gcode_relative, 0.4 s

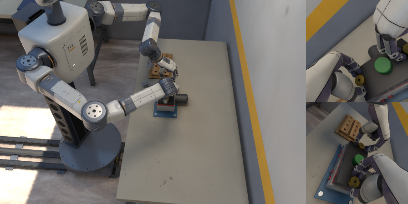R 544 95 105, 0 0 -100, -22 97 0, 26, tips 14 26 125, 24 67 126, 6 68 125, -10 40 66, -21 39 60. L 495 220 105, 0 0 -100, -93 -38 0, 28, tips 18 -24 125, 24 -67 125, 6 -67 125, -9 -40 66, -21 -39 60. Base. Camera 877 -721 1144, -28 57 -77, 89 45 0

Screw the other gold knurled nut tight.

T1 G91 G1 X-0.7 Y-0.5 Z0.0 A-0.1 B0.1 C-28.6 S4.0
T1 M100 (thumb) 1.2 17.6 -6.6
T1 M100 (index) -1.6 -8.2 -3.6
T1 M100 (middle) 0.0 -7.9 -3.7
T1 M100 (ring) 0.0 0.0 -3.0
T1 M100 (little) -0.6 0.0 -1.8
T2 G91 G1 X0.9 Y0.3 Z-1.1 A-0.1 B0.1 C-29.4 S4.1
T2 M100 (thumb) 1.6 -17.7 -6.2
T2 M100 (index) -1.9 6.6 -1.9
T2 M100 (middle) 0.0 6.4 -2.9
T2 M100 (ring) -1.0 -1.0 -2.1
T2 M100 (little) -0.2 -1.0 -2.1
